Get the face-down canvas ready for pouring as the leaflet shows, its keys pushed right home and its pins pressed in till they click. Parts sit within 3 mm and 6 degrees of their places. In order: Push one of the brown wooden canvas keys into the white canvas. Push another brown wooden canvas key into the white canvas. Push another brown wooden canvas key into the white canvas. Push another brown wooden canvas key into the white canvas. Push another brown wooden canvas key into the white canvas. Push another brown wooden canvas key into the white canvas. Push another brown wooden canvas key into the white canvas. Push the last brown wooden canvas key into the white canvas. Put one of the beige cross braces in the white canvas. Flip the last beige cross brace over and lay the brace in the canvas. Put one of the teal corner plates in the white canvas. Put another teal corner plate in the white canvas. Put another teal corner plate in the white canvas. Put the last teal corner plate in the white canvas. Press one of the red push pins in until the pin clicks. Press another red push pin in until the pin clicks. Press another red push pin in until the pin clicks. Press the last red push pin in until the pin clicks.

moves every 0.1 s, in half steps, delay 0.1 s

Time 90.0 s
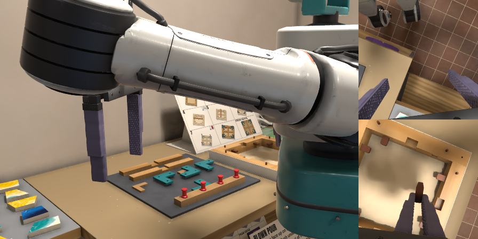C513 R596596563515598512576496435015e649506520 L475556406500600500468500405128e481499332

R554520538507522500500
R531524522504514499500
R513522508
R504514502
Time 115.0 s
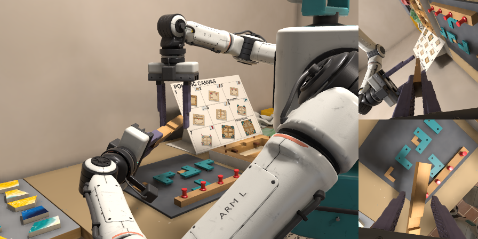C513 R498561496500600500595500468056e556511540 L488559464532500595440578520013e498569333

L500500500535498602500
L500498500537500604500e520524515
L500500500537500604500
L498500501537500604500e519522516
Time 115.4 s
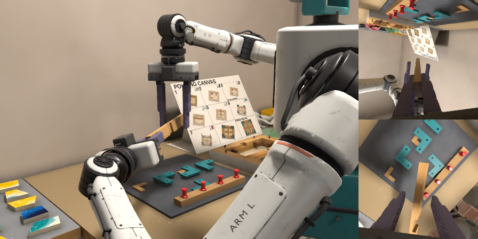C513 R498561496500600500595500468056e556511540 L488559464532500595405506532013e503575337

L500500500537500604500
L500500500537500604500
L500500500537500604500e519518516
L500500500537498604500
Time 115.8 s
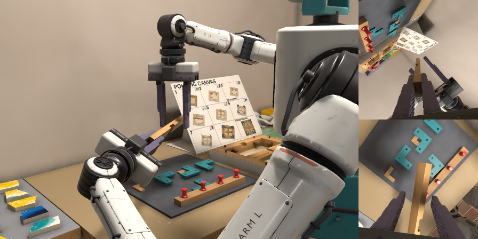C513 R498561496500600500595500468056e556511540 L488559464532500595432430523013e506579341

L500500500535498598500
L501498502531500586500e512512514
L500500500523500567500
L500500500516500543500
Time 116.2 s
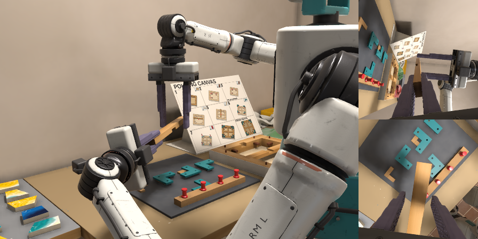C513 R498561496500600500595500468056e556511540 L487559464532500595489401504013e509582343

L500500500509500523500
L500500500
hold
R500500500500500500460
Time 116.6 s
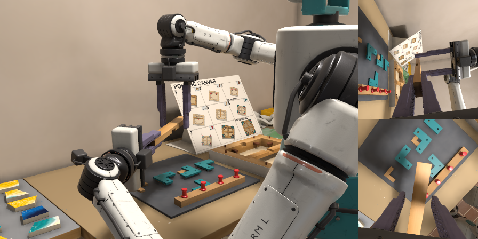C513 R498561496500600500595500468056e556511540 L488559464532500595499400500013e510582344

R500500500500500500460
R500500500500500500460
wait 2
R500500500500500500463
hold
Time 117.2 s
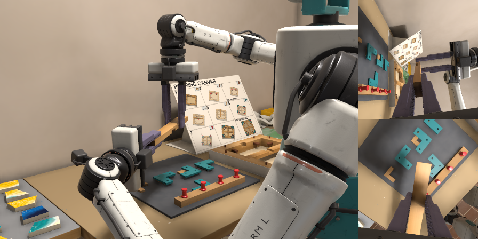C513 R498561496500600500595500468027e556511540 L488559464532500595499400500013e510582344

hold
hold
hold
L500500500500500500517
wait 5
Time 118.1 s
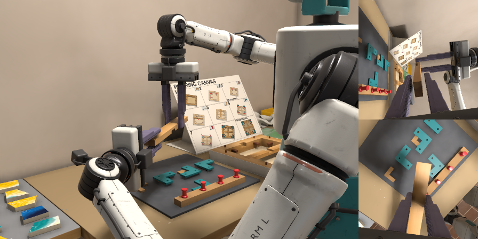C513 R498561496500600500595500468027e556511540 L488559464532500595499400500030e510582344

L498498494
L495498482
L486500459
L478502435
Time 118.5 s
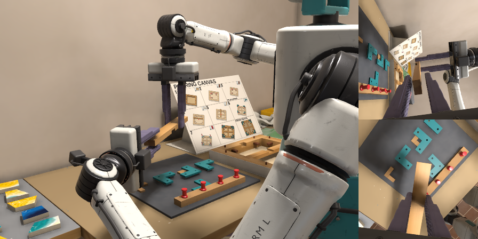C513 R498561496500600500595500468027e556511540 L486559460531500595499400500030e511582341

R505502504500498500500 L472500419
R513506515502494499500 L469500411e507486444
R529512534502488499500 L477498408e510484441
R546518551500482497500 L489496408e519486440
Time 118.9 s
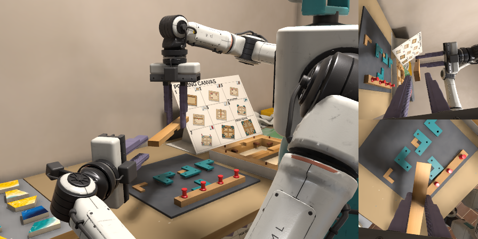C513 R501562499501600500596499473027e560512542 L480559441531500595499400500030e513580328

R559524563500478497500 L506492408e529486438
R564526570502476496500 L524488409e540484432
R565526572502476496500 L536486409e550484435
R565528572501476494500 L539486409e559494451
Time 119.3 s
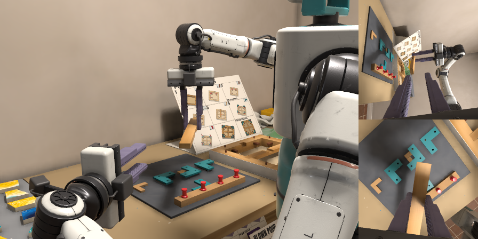C513 R514568514502600501599498490027e578515547 L484557421531500595499400500030e522576314

R565528572501474494500 L540484411e565506471
R565528572502474496500 L540484411e567518492
R565528572502476496500 L539486409e565516495
R565526572501476494500 L539488409e560510495
